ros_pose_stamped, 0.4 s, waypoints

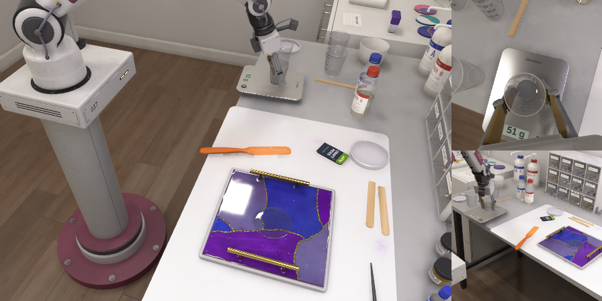R 605 335 47, 30 17 -94, 49 -87 0, 55. Camera 737 -727 721, -20 69 -70, 96 30 2
pose: {position: {x: 0.6052, y: 0.3345, z: 0.0471}, orientation: {x: -0.951, y: -0.251, z: -0.172, w: 0.045}}
gripper: {position: 0.0555}

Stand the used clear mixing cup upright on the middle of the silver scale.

pose: {position: {x: 0.6053, y: 0.3344, z: 0.0470}, orientation: {x: -0.952, y: -0.253, z: -0.168, w: 0.044}}
gripper: {position: 0.0795}
